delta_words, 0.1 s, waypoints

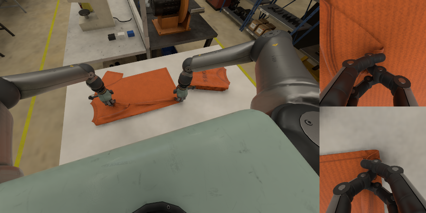R 147 702 414, 0 100 1, 29 1 -96, 0, tips 0 -2 142, 23 -12 140, 0 13 149, -23 -13 140. L -357 696 378, 0 100 0, -29 0 96, 0, tips 0 -2 140, 23 12 139, 0 -15 149, -23 13 140. Base. Camera 741, 0 90 44, 100 0 0

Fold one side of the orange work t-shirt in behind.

R right 1 away 2 tipaway 0 open 1t500517488i500500500m500475489r500499500 L left 1 down 4 away 4 cw 1t500484489i500500500m500522491r500500500 B500500500
